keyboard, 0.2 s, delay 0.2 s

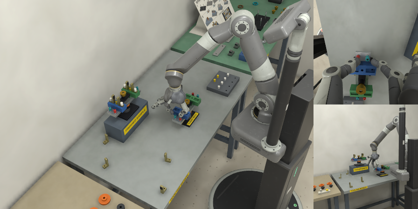R 20 1365 1351, 0 100 0, -85 0 53, 30, tips 0 -27 175, 30 125 157, 0 25 178, -30 125 157. Base. Camera 1494, -4 69 72, 100 6 0

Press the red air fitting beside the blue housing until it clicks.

> f1
